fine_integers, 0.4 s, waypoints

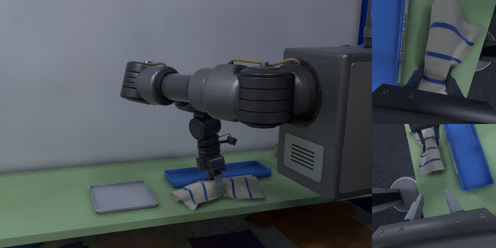R 464 -106 144, 5 42 -91, 99 -11 0, 51. L 511 116 19, -3 -21 -98, -99 12 0, 49. Base. Camera -603 712 524, 89 -39 -23, -40 -92 1
46386,-10617,14411,-21041,-18758,-4642,5092,51098,11630,1864,19752,-22224,2076,4912,0,0,0

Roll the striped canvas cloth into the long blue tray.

46418,-10607,14403,-21040,-18754,-4635,5092,51208,11627,2139,19761,-22196,2043,4340,20,0,-4
